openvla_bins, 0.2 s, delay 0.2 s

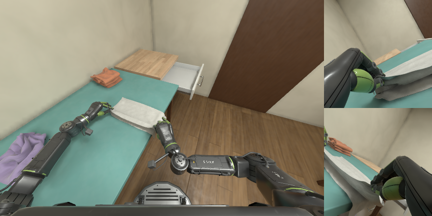R -31 105 585, -34 -6 94, -16 -98 -12, 0, tips 16 43 124, 23 52 126, 3 49 126, -12 47 122, -28 90 109. L -323 5 682, 43 -1 90, -25 96 13, 0, tips 14 -40 125, 22 -49 125, 4 -48 126, -12 -47 122, -28 -49 110. Base. Head 0 48. Camera 1362, 0 -67 -74

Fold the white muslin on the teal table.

128 129 128 128 128 128 1 128 128 128 128 128 128 128 128 128 128 128 128 128 128 128 128 128 128 128 128 128 2 128 128 128 128 128 128 128 128 128 128 128 128 128 128 128 128 128 128 128 128
